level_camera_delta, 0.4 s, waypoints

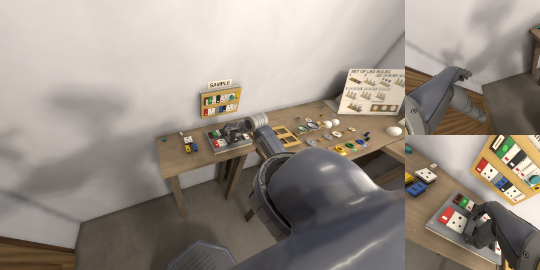R 140 532 510, -6 100 1, -34 -4 94, 39, tips 15 19 124, 24 73 125, 6 73 125, -10 43 56, -22 42 51. L -468 272 30, 0 100 0, 57 0 -82, 96, tips 15 12 123, 21 -106 124, 4 -106 125, -13 -107 122, -28 -104 102. Base. Head -35 45. Camera 586, 0 70 71, 100 0 0

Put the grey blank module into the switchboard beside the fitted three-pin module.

R498502500498500493485t501517496i499491499m499491498r500500500l501500500 L500500500 B500500500
